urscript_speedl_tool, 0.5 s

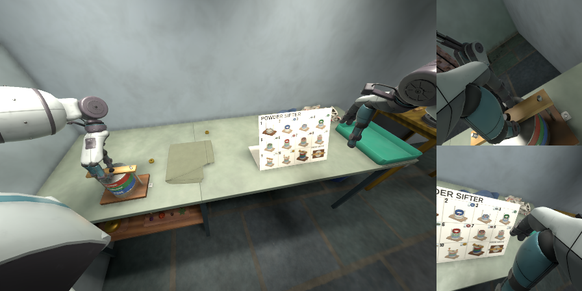R 475 332 415, 0 100 0, 42 0 91, 119, tips 21 -14 152, 30 130 154, 6 130 155. L -466 503 362, -1 100 2, -20 -2 98, 27, tips 21 -31 154, 29 -78 156, 5 -79 154. Base. Head 25 45. Camera 672, 0 70 71, 100 0 0

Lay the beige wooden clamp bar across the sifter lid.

speedl(in_tool([0.000, 0.000, 0.000, 0.00, 0.00, 0.00]), a=5) # right
rq_move(0) # right
set_thumb([0.000, 0.000, 0.000]) # right
set_index([0.000, 0.000, 0.000]) # right
set_middle([0.000, 0.000, 0.000]) # right
speedl(in_tool([0.000, 0.000, 0.004, 0.00, 0.00, 0.00]), a=5) # left
rq_move(230) # left
set_thumb([0.000, 0.000, 0.000]) # left
set_index([0.000, 0.000, 0.000]) # left
set_middle([0.000, 0.000, 0.000]) # left
set_base([0.000, 0.000, 0.000])
set_head([0.00, 0.00])
